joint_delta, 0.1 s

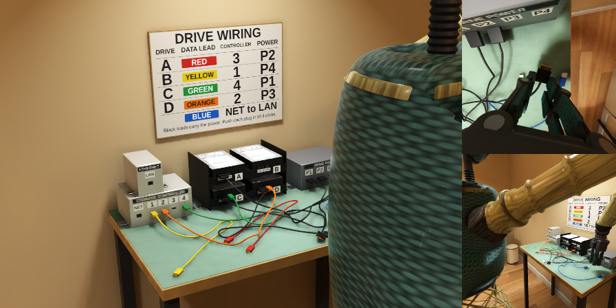R joints 140 54 18 115 -67 -57 65, 621 -403 72, -8 5 -100, -52 -86 0, 23. Torso joints 596. Base. Camera -493 692 619, 82 -49 -30, -52 -85 -3

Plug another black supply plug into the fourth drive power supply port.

R458497534452495478318491
